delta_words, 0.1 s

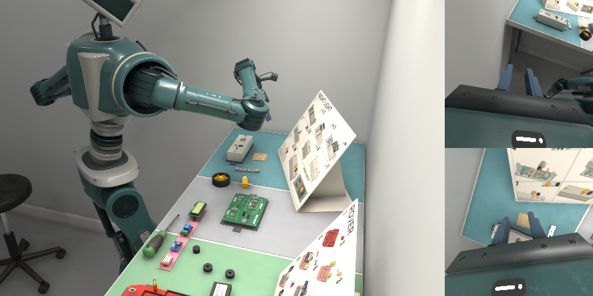R 160 554 1388, 40 91 12, 27 1 -96, 38. L -341 593 1671, 81 56 -16, -19 0 -98, 27. Base. Camera 732, 0 45 89, 100 1 0

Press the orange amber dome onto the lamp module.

R right 16 up 1 near 24 tipaway 2 ccw 4 tipright 7 L right 0 tipaway 0
